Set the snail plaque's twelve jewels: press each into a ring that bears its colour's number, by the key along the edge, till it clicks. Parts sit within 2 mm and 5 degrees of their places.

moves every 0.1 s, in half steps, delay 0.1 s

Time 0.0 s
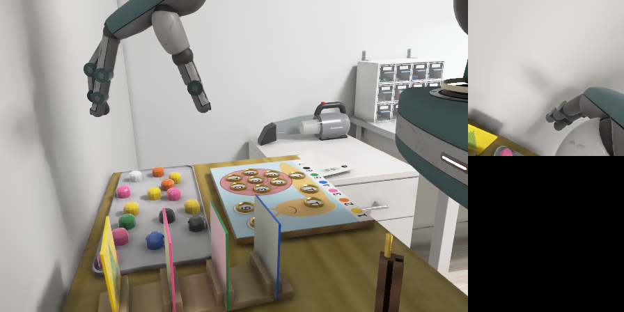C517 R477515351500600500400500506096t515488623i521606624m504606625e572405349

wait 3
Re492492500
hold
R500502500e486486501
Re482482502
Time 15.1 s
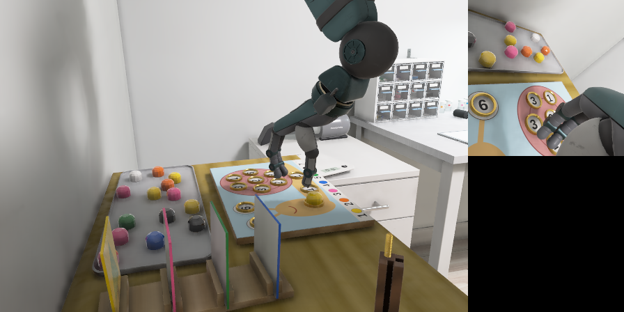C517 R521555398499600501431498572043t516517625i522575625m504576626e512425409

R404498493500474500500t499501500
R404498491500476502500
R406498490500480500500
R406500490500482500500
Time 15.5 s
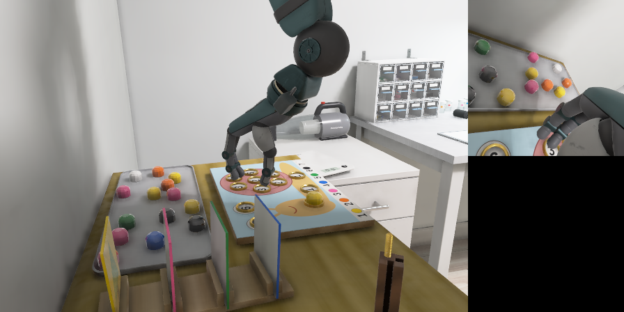C517 R501554396499600501418498558042t515519624i522575625m504576626e503418397

R406506490500482500500
R412514491500484500500
R437520494
R466522495500496502500
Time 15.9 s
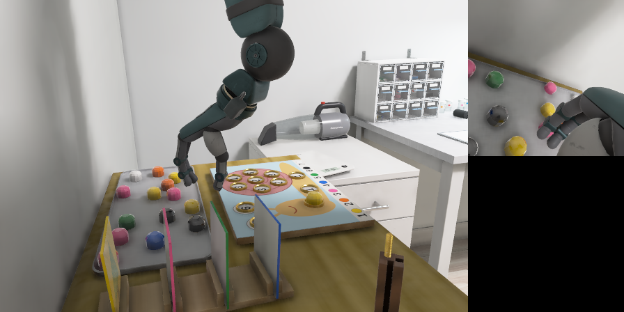C517 R480557395499600501412499547042t515519624i522575625m504576626e498417389

R487514497m500499500
hold
R500500498500500500500
hold
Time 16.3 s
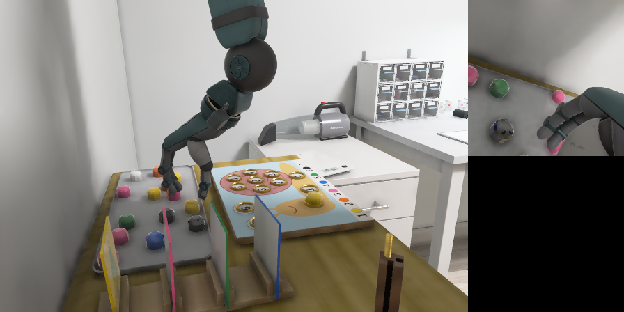C517 R479559394498600501411498546041t515519624i522575625m504575626e497419389

R500504500t500505500i499495500m500494500
R502520500
R502534500t500505500i500495500m500494500
R500528500t500505500i500494500m500494500
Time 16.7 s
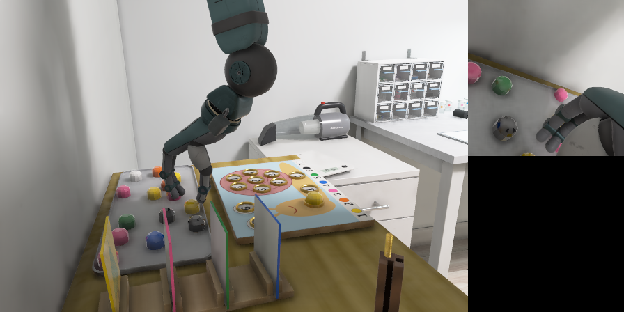C517 R479563394498600501411498546031t515523625i521570626m504569626e497423389

R500516500t500504500i500494500m500494500
Rt500505500i500494500m500494500
Rt500505500i500494500m500494500
Rt500500499i500496500m500499500
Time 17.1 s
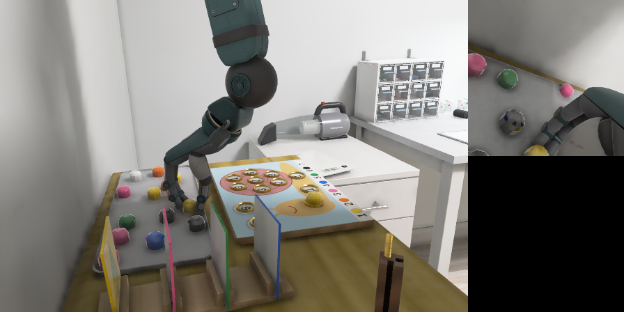C517 R479565394498600501411498546021t515527625i521564626m504563626e498425388

Rt500505499i500497499m500498499
Rt501511497i500495498m500497498
Rt501515496i500493497m501496498
hold
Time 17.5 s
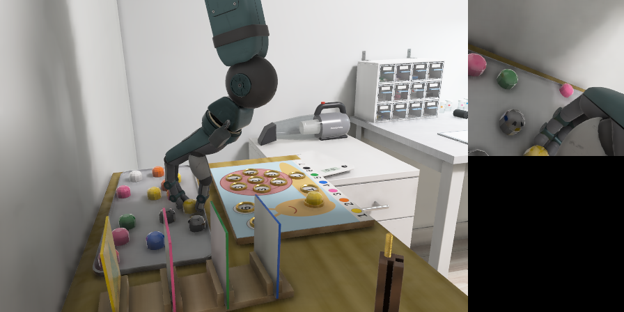C517 R479565394498600501411498546019t515528624i521563625m504562626e498425388

R500496500i499491497m500495498
R502476502m500494498
R511456504500502500500
R541450507500508500500
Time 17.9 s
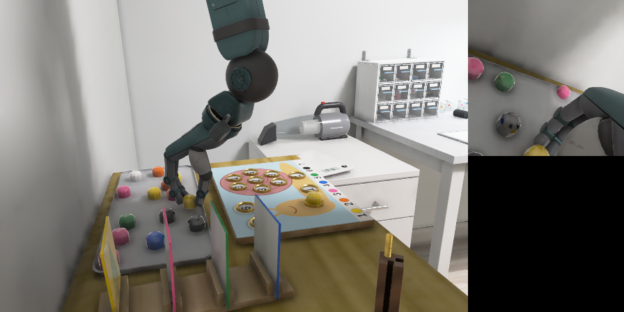C517 R481558395498600501412498547019t515529624i521563625m504562626e498420389

R571458515500514500500
R589474521500520500500
R597492521500522500500
R599500521500524500500
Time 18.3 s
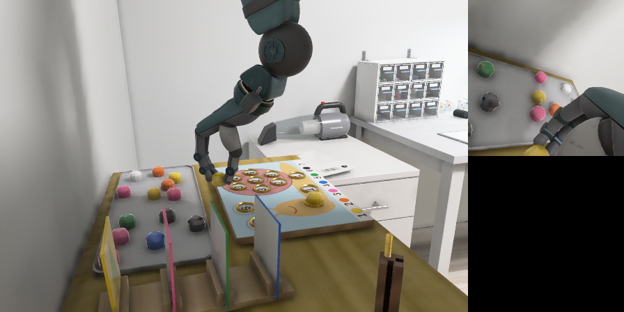C517 R497554398498600501419498558019t515529624i521563625m504562626e503417398

R599502523500526498500
R600500525500528498500
R601502522500530500500
R599506523500532500500
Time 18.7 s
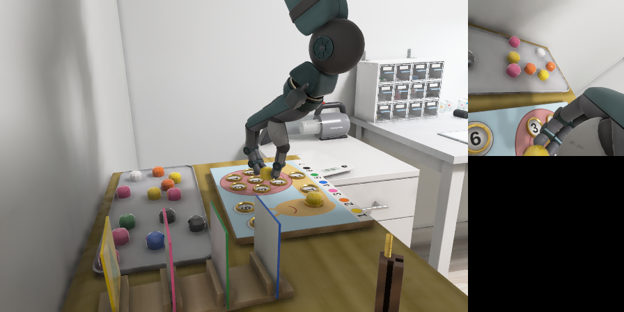C517 R519554402498600501433498574019t515529624i521563625m504562626e515422412

R591510521500532500500
R565514516502524500500
R537514508502512500500
R515510505500506498500
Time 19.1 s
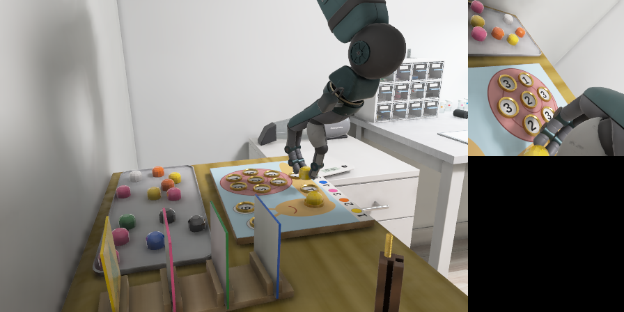C517 R533557405498600502447498585019t515529624i521563625m504562626e527429421

R507504503500502498500
R502500502
hold
R498502500
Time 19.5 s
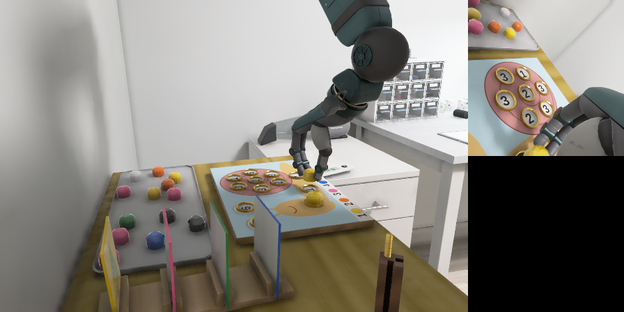C517 R533557406499600501447498585019t515529624i521563625m504562626e528429421

R498512500
R500522500
R500522500
R500516500
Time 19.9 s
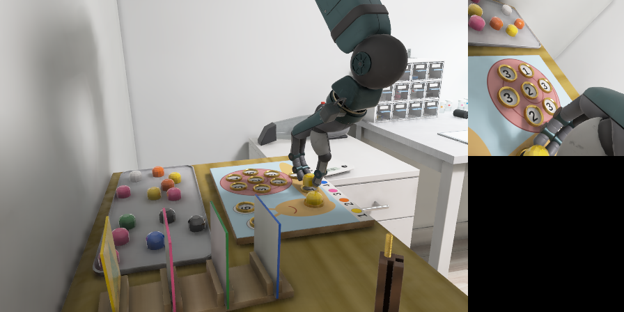C517 R533561406499600501447498585019t515529624i521563625m504562626e528432421

hold
R500502500
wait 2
Rt501510497i500493498m500496498
R500502500t500503499i500498499m500499499
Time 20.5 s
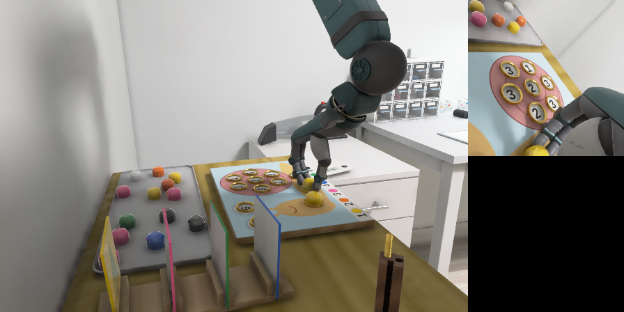C517 R533562406499600502447498585019t515529624i521563625m504562626e529433421

Rt500499500i500501500m500501500
R500498500t500497500i500503500m500503500
R498488500t500496500i500505500m500505500
R497478505t500489500i500511500m500514500
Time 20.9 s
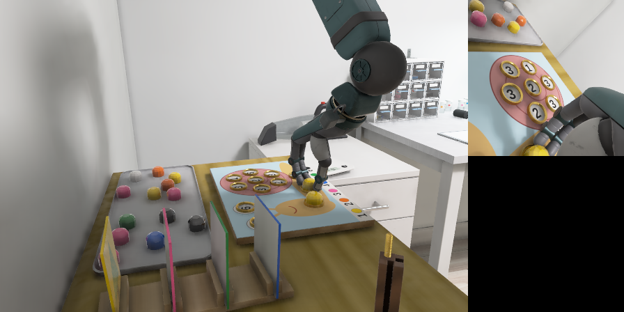C517 R533561406499600501447498585024t515526624i521565625m504564625e528432421

R492472518500502500500t500493500i500509500m500511500
R488474529m500506500
R487486534500502500500
R488500529500502500500
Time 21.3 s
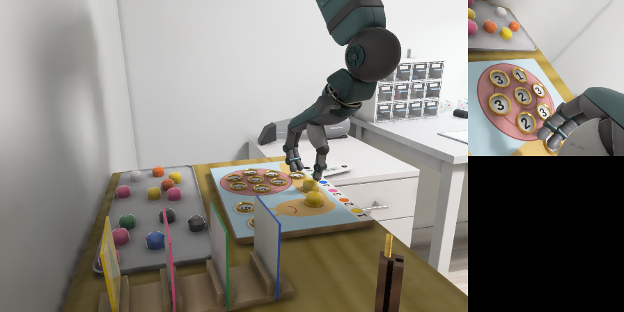C517 R531556411499600501448498586042t515518624i521575625m504575625e529425422

R494512518
R499518506
R500522500
R500524498
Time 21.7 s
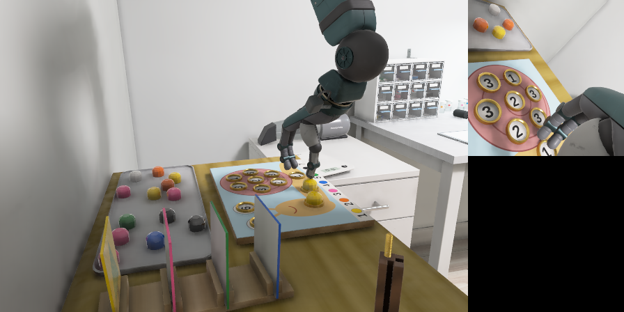C517 R530558414499600501449499586042t515518624i521575625m504575625e529426422

R500524500t500500501
hold
Rt501499502
hold
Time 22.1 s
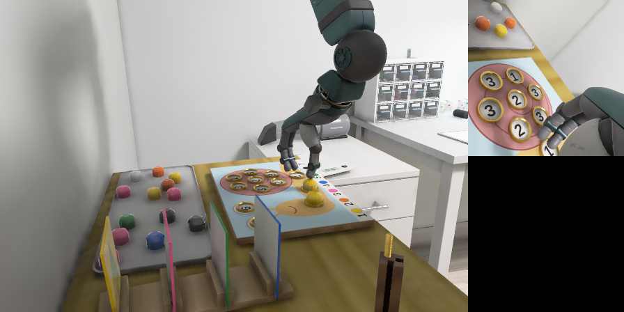C517 R530558413500600499449501586041t514519623i521575625m504575625e529425422

R502520502t502499502
R502506502
R496490501
R471480498505490503500
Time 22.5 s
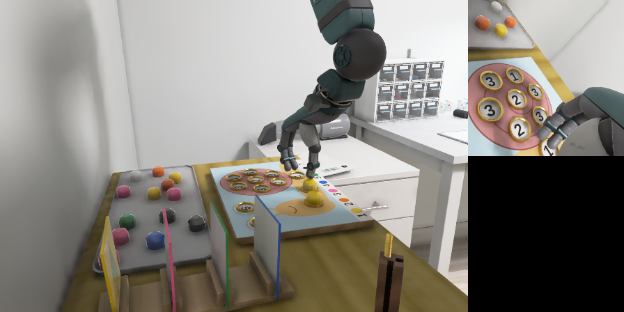C517 R530558413500600499449501586041t515519625i521575625m504575625e529424422

R442478497504480501500
R413486495502474502500t499500499
R394494495500472502500
R388500494500472500500
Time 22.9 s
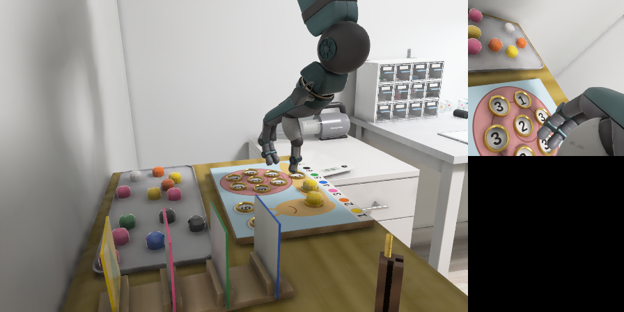C517 R516554413499600501436498577042t516518625i521575625m504575625e517418413

R386500495500474500500
R386498493500476502500
R386498493500478502500
R386500493500480500500
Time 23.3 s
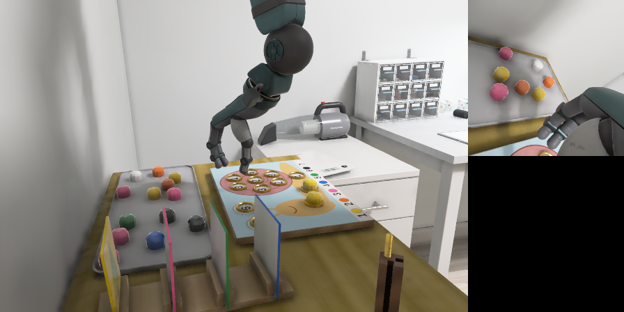C517 R491554412499600502423498564042t515518624i521575625m504575625e506414402

R388500492500482500500
R388504492500484502500
R395512491500486502500
R424520492500490500500
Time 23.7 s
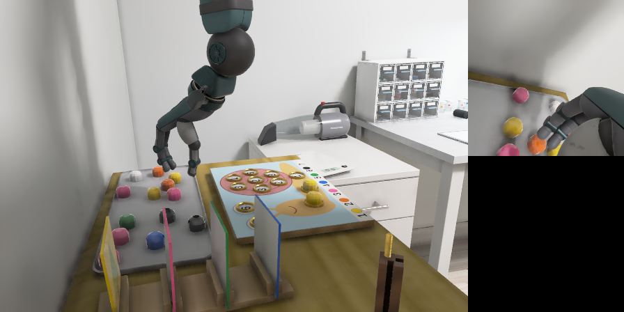C517 R467555411498600501415498553042t515518624i521575625m504575625e500416393

R458522497
R483516498
R496506499500500502500
hold
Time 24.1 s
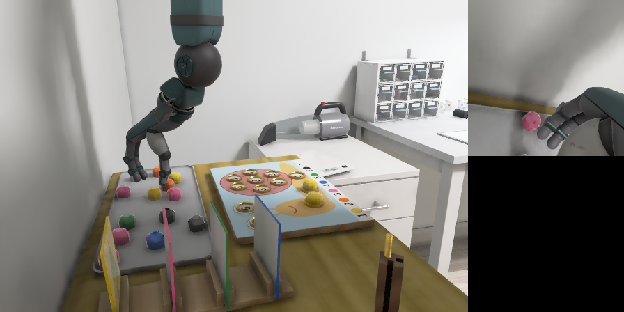C517 R459559410499600501413498550042t515518624i521575625m504575625e499420391

hold
R500518500t500505500i500496500m500495500
R500534500
R500530500t500505500i500496500m500495500
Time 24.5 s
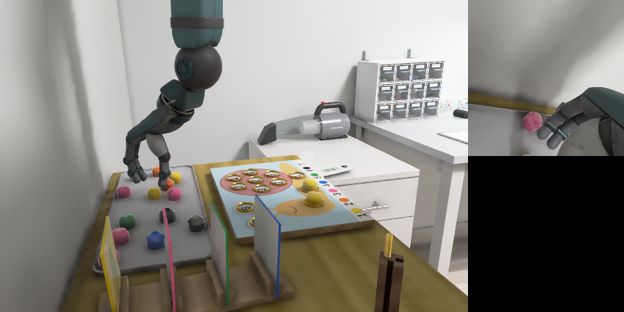C517 R459562410498600501413498550037t515520624i521573625m504573625e499424391

R500516500t500504500i500496500m500495500
Rt500504500i500496500m500495500
R502502500t500504500i500496500m500495500
Rt500504500i500496500m500495500
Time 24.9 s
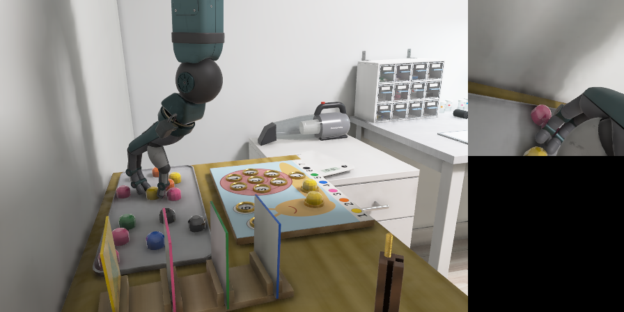C517 R459565410498600501413498550027t515525624i521568625m504566625e499426391

R500500500t500504500i500496500m500495500
Rt500505500i500496500m500494500
Rt500499500i500496500m500500499
Rt500504499i500499500m501498499
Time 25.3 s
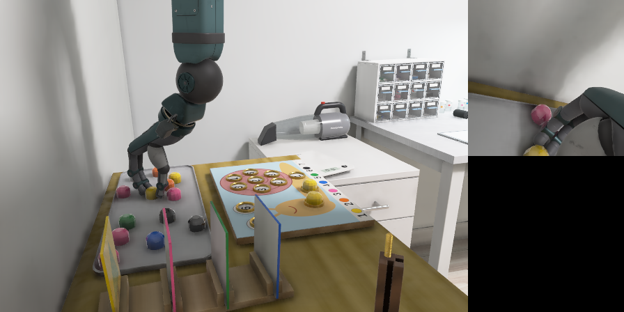C517 R459565410498600501413498550021t515527625i521564625m504562626e499426391

R502496500t500510497i499497498m501497498
R504476501t501514496i499495498m500495498
R513454503500502500500t501510498i500495499m500496499
R545450508500508500500i500495499
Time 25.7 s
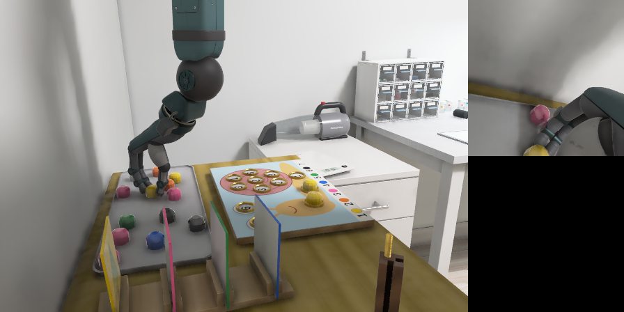C517 R460561410498600501413498550019t516529624i521564625m504562625e499420392

R579458515500512500500
R599476519500516500500t500510497i499494498m500495498
R605492521500520498500t500511497i499493498
R607500521500520498500t500513497m500494498
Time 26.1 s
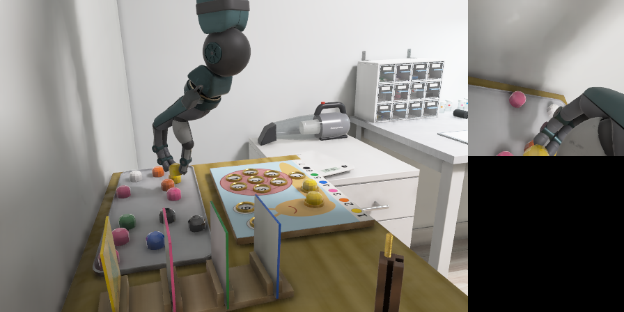C517 R477554413498600501419498558019t516529624i521564625m504562626e505414400

R607500521500522500500i500493498
R610502522500524500500
R610502522500526498500
R610502522500526498500
